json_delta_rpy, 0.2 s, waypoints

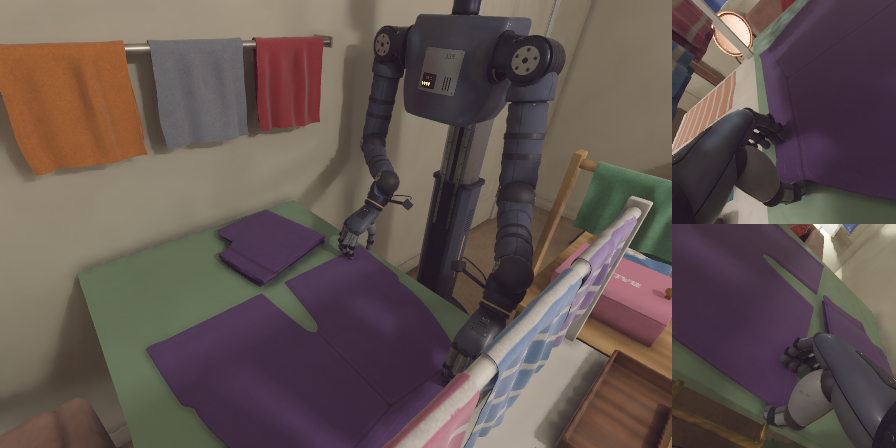R 399 14 815, 3 0 -100, 100 0 3, 61, tips 15 9 124, 21 85 125, 4 85 125, -12 86 122, -28 87 109. L 516 440 816, 4 1 -100, -99 -12 -4, 62, tips 15 -9 124, 21 -85 125, 4 -85 125, -12 -86 122, -28 -88 109. Base. Camera 1021 620 1441, -56 -64 -53, -77 64 3

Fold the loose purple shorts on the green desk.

{"right": {"position": {"x": -0.1, "y": 0.0, "z": -1.8}, "rotation": {"roll": -0.1, "pitch": 0.0, "yaw": 0.0}, "grip": 0.57, "thumb": {"thumb_x": 0.0, "thumb_y": 7.0, "thumb_z": 0.0}, "index": {"index_x": 0.0, "index_y": -3.0, "index_z": 0.0}, "middle": {"middle_x": 0.0, "middle_y": -2.0, "middle_z": 0.0}, "ring": {"ring_x": 0.0, "ring_y": -6.0, "ring_z": 0.0}, "little": {"little_x": 0.0, "little_y": -6.0, "little_z": 0.0}}, "left": {"position": {"x": -0.1, "y": -0.2, "z": -1.4}, "rotation": {"roll": -0.1, "pitch": 0.2, "yaw": 0.0}, "grip": 0.53, "thumb": {"thumb_x": 0.0, "thumb_y": -11.0, "thumb_z": 0.0}, "index": {"index_x": 0.0, "index_y": 5.0, "index_z": 0.0}, "middle": {"middle_x": 0.0, "middle_y": 2.0, "middle_z": 0.0}, "ring": {"ring_x": 0.0, "ring_y": 6.0, "ring_z": 0.0}, "little": {"little_x": 0.0, "little_y": 6.0, "little_z": 0.0}}}
